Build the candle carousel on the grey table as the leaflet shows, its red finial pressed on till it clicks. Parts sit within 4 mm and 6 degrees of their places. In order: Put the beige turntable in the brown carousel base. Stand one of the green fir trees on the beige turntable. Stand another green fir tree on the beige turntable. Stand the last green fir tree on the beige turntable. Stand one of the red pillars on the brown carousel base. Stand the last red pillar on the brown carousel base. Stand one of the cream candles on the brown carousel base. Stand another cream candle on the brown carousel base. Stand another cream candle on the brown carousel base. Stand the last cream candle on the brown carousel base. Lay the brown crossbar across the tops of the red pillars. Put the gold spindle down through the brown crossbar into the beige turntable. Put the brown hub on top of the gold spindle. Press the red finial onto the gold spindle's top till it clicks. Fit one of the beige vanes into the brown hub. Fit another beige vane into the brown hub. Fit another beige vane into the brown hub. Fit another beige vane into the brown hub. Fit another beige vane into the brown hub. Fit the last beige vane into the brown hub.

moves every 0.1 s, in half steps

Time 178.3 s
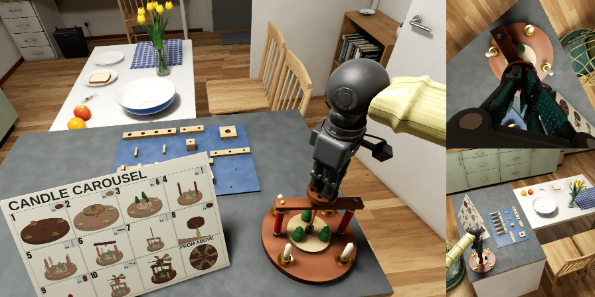C544 R551617346501600502429502430011e632557256

hold
R500504500
R499496498
R498494499
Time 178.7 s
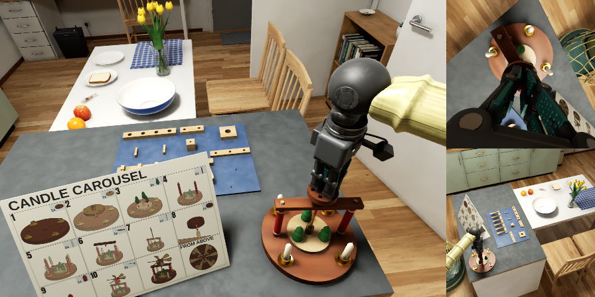C544 R551616346501600501429501430011e632558256

R499492502
hold
R498496499
hold
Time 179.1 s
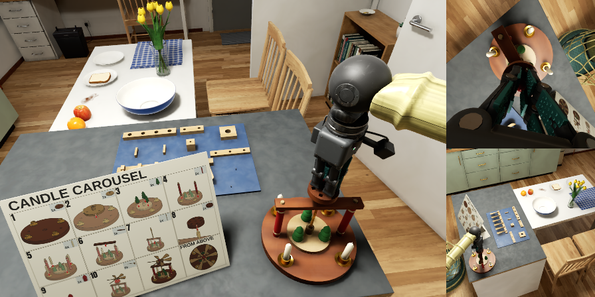C544 R552615346501600501429501430011e632557256

hold
hold
R498502499
R499504498
R499504498
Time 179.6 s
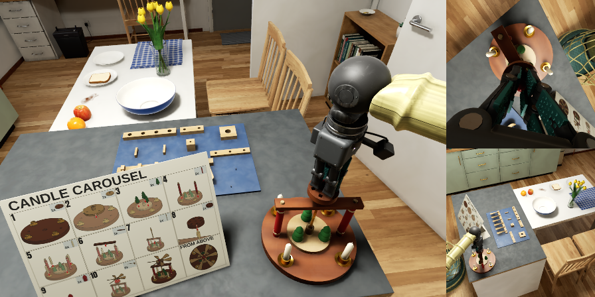C544 R551616346501600501429501430011e632557256

R498504499
hold
hold
hold
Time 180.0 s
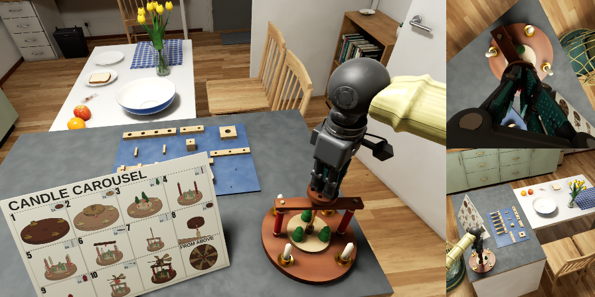C544 R551616346501600501429501430011e632557256

R500500500500500500521
hold
hold
hold
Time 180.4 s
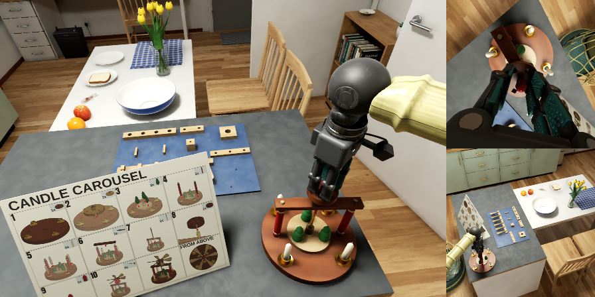C544 R552617346501600501429501430032e632557256

hold
hold
R498478499
R496458499
R490448506499502498500
